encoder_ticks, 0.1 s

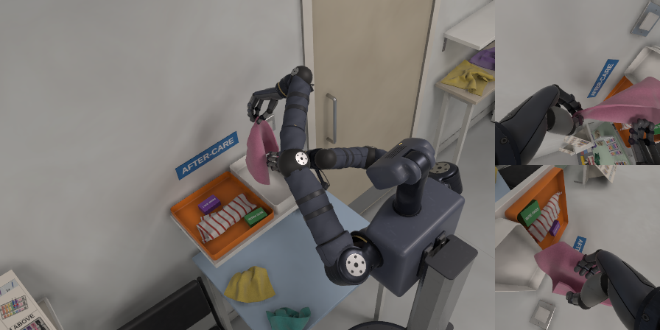R joints 67 6 -55 115 14 -94 -22, 554 47 563, 83 -30 -47, 34 94 -1, 43, tips 15 18 125, 21 76 125, 4 76 126, -13 76 122, -27 77 110. L joints 126 -7 -100 44 69 -106 25, 622 72 732, -6 67 -74, -100 -8 0, 0, tips 14 -42 123, 21 -56 125, 4 -57 125, -12 -52 121, -28 -55 109. Torso joints 880. Base. Camera -385 778 1763, 60 -37 -71, -63 -77 -13
2809,2115,1423,3354,2212,976,1799,43,15,18,125,21,76,125,4,76,126,-13,76,122,-27,77,110,3484,1972,908,2546,2838,838,2335,0,14,-42,123,21,-56,125,4,-57,125,-12,-52,121,-28,-55,109,880,0,0,2048

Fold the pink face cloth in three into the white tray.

2809,2115,1423,3354,2212,977,1800,42,15,18,125,21,76,125,4,75,125,-13,76,122,-27,78,110,3484,1972,908,2546,2838,838,2335,0,16,-48,120,21,-52,123,4,-56,124,-12,-52,122,-28,-55,109,880,0,0,2048
